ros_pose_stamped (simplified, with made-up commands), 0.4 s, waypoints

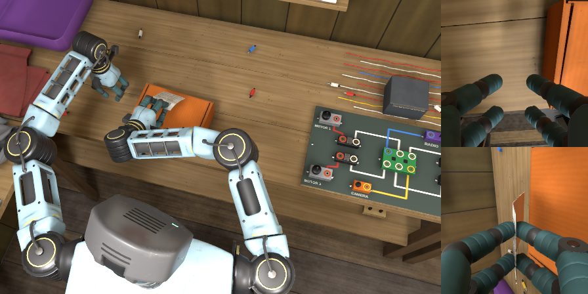R 543 94 177, 83 -25 -50, -48 14 -87, 0, tips 19 -5 130, 19 6 130, -19 6 131, -19 -6 130. L 607 256 138, 0 0 -100, -27 -96 0, 22, tips 18 19 131, 19 -19 131, -19 -19 131, -19 19 131. Base. Camera -21 -170 1181, 40 7 -91, 8 -100 -4
right_pose: {position: {x: 0.5429, y: 0.0940, z: 0.1771}, orientation: {x: -0.519, y: 0.692, z: -0.403, w: 0.297}}
right_gripper: {position: 0.0000}
right_thumb: {thumb_x: 0.0186, thumb_y: -0.0055, thumb_z: 0.1299}
right_index: {index_x: 0.0186, index_y: 0.0064, index_z: 0.1302}
right_middle: {middle_x: -0.0186, middle_y: 0.0063, middle_z: 0.1305}
right_ring: {ring_x: -0.0186, ring_y: -0.0055, ring_z: 0.1301}
left_pose: {position: {x: 0.6069, y: 0.2559, z: 0.1380}, orientation: {x: -0.990, y: 0.139, z: 0.001, w: 0.000}}
left_gripper: {position: 0.0219}
left_thumb: {thumb_x: 0.0185, thumb_y: 0.0189, thumb_z: 0.1313}
left_index: {index_x: 0.0186, index_y: -0.0192, index_z: 0.1310}
left_middle: {middle_x: -0.0186, middle_y: -0.0191, middle_z: 0.1310}
left_ring: {ring_x: -0.0186, ring_y: 0.0188, ring_z: 0.1315}
base: {forward: 0.0000, left: 0.0000, turn_left: 0.000}

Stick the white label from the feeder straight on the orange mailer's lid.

right_pose: {position: {x: 0.5428, y: 0.0945, z: 0.1690}, orientation: {x: -0.521, y: 0.692, z: -0.401, w: 0.299}}
right_gripper: {position: 0.0005}
right_thumb: {thumb_x: 0.0187, thumb_y: 0.0016, thumb_z: 0.1268}
right_index: {index_x: 0.0186, index_y: -0.0054, index_z: 0.1244}
right_middle: {middle_x: -0.0186, middle_y: -0.0055, middle_z: 0.1249}
right_ring: {ring_x: -0.0186, ring_y: 0.0045, ring_z: 0.1251}
left_pose: {position: {x: 0.6088, y: 0.2408, z: 0.1374}, orientation: {x: -0.990, y: 0.139, z: 0.001, w: 0.001}}
left_gripper: {position: 0.0218}
left_index: {index_x: 0.0186, index_y: -0.0195, index_z: 0.1311}
left_middle: {middle_x: -0.0186, middle_y: -0.0194, middle_z: 0.1313}
left_ring: {ring_x: -0.0186, ring_y: 0.0180, ring_z: 0.1310}
base: {forward: 0.0000, left: 0.0001, turn_left: 0.000}
